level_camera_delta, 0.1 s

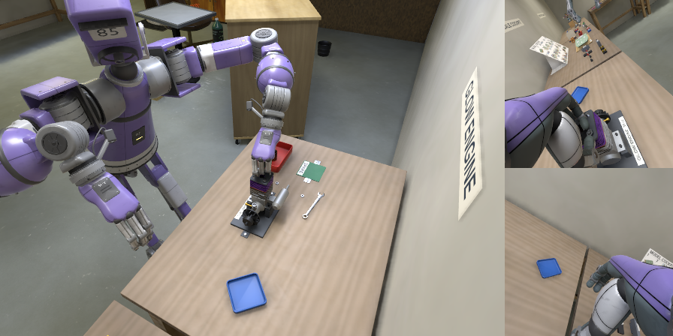R -259 534 396, 0 100 0, 78 0 -62, 69, tips 15 5 125, 21 89 125, 4 89 126, -12 89 122. L 21 637 682, 1 100 1, 30 -1 95, 5, tips 18 -33 107, 18 -62 108, 6 -43 72, -10 -41 64. Base. Camera 796, 0 68 74, 100 1 0

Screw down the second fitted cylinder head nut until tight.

R500500500500500500501t500500500i500500500m500500500r500499500 L499500501500460500500t500500500i500500500m500500502r500500502 B500500500
